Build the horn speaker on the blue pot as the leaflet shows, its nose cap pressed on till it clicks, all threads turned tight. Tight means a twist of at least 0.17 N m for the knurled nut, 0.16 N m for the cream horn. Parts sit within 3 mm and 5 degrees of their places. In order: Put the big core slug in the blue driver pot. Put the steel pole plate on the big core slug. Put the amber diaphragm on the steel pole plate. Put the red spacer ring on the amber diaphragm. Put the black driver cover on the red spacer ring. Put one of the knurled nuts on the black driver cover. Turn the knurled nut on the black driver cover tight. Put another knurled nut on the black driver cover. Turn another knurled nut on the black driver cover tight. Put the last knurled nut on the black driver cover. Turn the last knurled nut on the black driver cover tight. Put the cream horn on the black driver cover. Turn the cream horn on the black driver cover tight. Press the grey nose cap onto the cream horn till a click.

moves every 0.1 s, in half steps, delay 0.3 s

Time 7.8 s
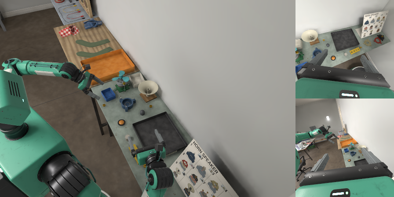C548 R500699382467516593594503533110e487774304 L437732477572569497496500400110e307708499

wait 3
L500506479500500500492
L502516460500500500467
L505536441
L507550433502500501469
L508564429
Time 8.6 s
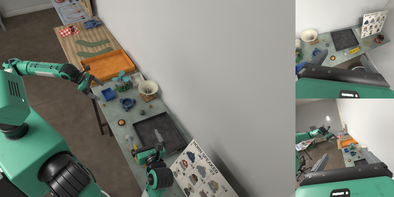C548 R500699382467516593594503533110e487774304 L437733473572570497496500400087e309709499

L506568432
L505568441501502498500
L503564449
L503550463
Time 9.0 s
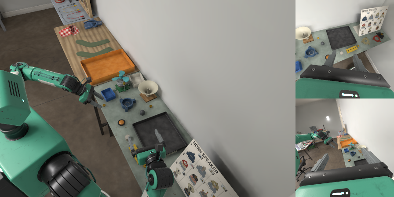C548 R500699382467516593594503533110e487774304 L439748458571570497495500400056e315718499

L500532475
L500516488
hold
hold
